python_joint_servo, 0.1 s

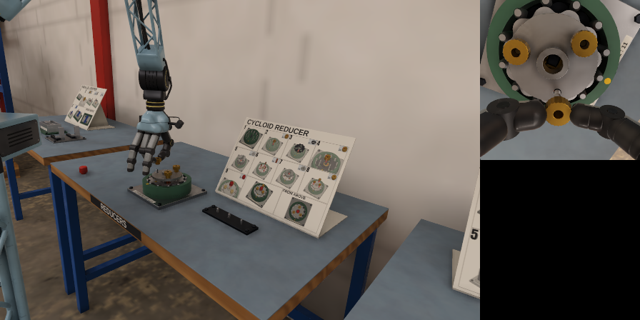R joints 70 36 31 127 -43 27 -158, 424 -349 117, -1 0 -100, -89 45 1, 20, tips 0 -24 158, 30 94 176, 0 19 160, -30 95 176. Torso joints 571. Camera -581 -553 432, 95 -8 -29, -7 -100 5
arm.servo_j([1.226, 0.637, 0.544, 2.220, -0.748, 0.477, -2.761])
arm.gripper.move(0.020)
arm.move_thumb(0.000, -0.024, 0.158)
arm.move_index(0.030, 0.094, 0.176)
arm.move_middle(0.000, 0.019, 0.160)
arm.move_ring(-0.030, 0.095, 0.176)
torso.move(0.571)

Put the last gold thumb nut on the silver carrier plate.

arm.servo_j([1.237, 0.656, 0.566, 2.222, -0.794, 0.474, -2.753])
arm.gripper.move(0.005)
arm.move_thumb(0.000, -0.019, 0.156)
arm.move_middle(0.000, 0.009, 0.156)
